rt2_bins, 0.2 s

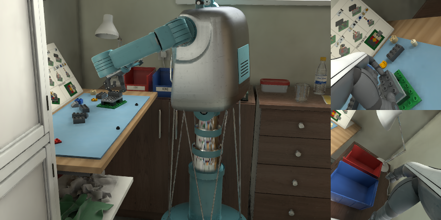R 300 -468 285, 0 0 -100, 100 0 0, 96, tips 15 -12 123, 21 106 124, 4 106 125. L 449 89 59, 0 0 -100, -100 -4 0, 30, tips 15 -16 107, 16 -78 108, 6 -44 64. Base. Camera -590 1696 557, 41 -86 -29, -90 -43 0

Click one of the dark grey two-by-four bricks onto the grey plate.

0 128 128 128 128 128 128 0 128 128 128 128 128 128 128 128 128 126 129 121 128 128 128 216 128 128 128 128 128 128 128 128 128 128 128 128
